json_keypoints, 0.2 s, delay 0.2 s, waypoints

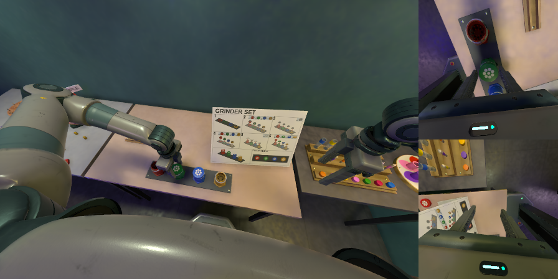R 383 -352 1052, 0 0 -100, -98 21 0, 74. L 366 218 876, 0 0 -100, 99 -13 0, 63. Base. Head 10 55. Camera 125 12 1517, 56 10 -82, 17 -98 0
{"right": {"points": [383.0, -351.7, 1172.1, 428.8, -361.6, 1051.9, 336.6, -341.7, 1052.2]}, "left": {"points": [365.9, 217.5, 995.9, 406.8, 212.4, 875.7, 324.2, 223.2, 876.0]}, "base": [0.0, 0.0, 0.000], "head": [0.175, 0.959]}

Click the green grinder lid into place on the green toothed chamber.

{"right": {"points": [383.5, -351.8, 1171.8, 428.8, -361.7, 1051.5, 336.7, -341.7, 1052.1]}, "left": {"points": [365.3, 218.3, 995.9, 397.4, 213.8, 875.9, 333.8, 221.9, 875.8]}, "base": [-0.3, -0.8, 0.000]}
